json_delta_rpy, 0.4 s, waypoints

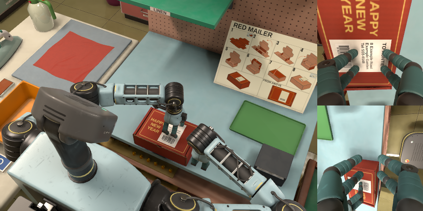R 394 -195 989, 31 0 -95, -95 1 -31, 28, tips 19 -22 131, 19 22 131, -19 22 131, -19 -22 131. L 499 -28 910, 4 0 -100, 100 0 4, 44, tips 19 30 131, 19 -30 131, -19 -30 131, -19 30 131. Base. Camera -164 -336 2011, 53 30 -79, 46 -89 -3

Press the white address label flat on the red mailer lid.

{"right": {"position": {"x": 0.9, "y": -1.8, "z": 0.0}, "rotation": {"roll": -0.1, "pitch": 0.0, "yaw": -0.1}, "grip": 0.26, "thumb": {"thumb_x": 0.0, "thumb_y": -0.3, "thumb_z": -0.1}, "index": {"index_x": 0.0, "index_y": 0.5, "index_z": 0.3}, "middle": {"middle_x": 0.0, "middle_y": 0.6, "middle_z": 0.6}, "ring": {"ring_x": 0.0, "ring_y": -0.8, "ring_z": -0.1}}, "left": {"position": {"x": -13.4, "y": -0.2, "z": 6.0}, "rotation": {"roll": -0.1, "pitch": -0.3, "yaw": 0.1}, "grip": 0.39, "thumb": {"thumb_x": 0.0, "thumb_y": 0.3, "thumb_z": 0.4}, "index": {"index_x": 0.0, "index_y": 0.1, "index_z": -0.3}, "middle": {"middle_x": 0.0, "middle_y": 0.1, "middle_z": 0.4}, "ring": {"ring_x": 0.0, "ring_y": 0.2, "ring_z": 0.0}}, "base": {"forward": 0.3, "left": -0.3, "turn_left": 0.0}}
